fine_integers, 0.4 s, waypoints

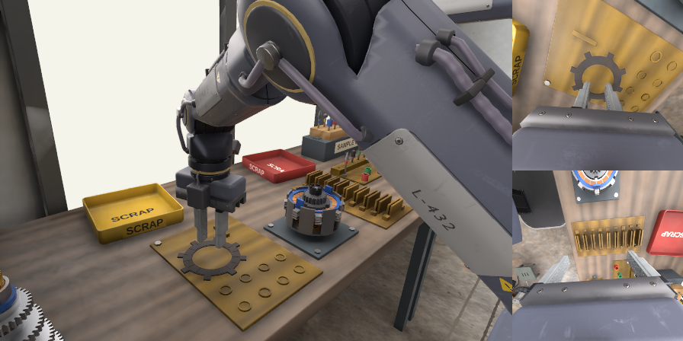R 507 -212 216, 0 0 -100, 100 0 0, 110. L 574 193 51, 0 0 -100, -94 -34 0, 28. Base. Camera 167 490 377, 66 -65 -37, -69 -72 4
50673,-21234,21556,-22180,-22227,-34,11000,57361,19274,5050,25741,-17980,-47,2770,0,0,0

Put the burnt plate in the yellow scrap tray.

50739,-21312,21528,-22199,-22220,-54,11000,57361,19274,2050,25752,-17944,-43,2770,-3,-19,-1
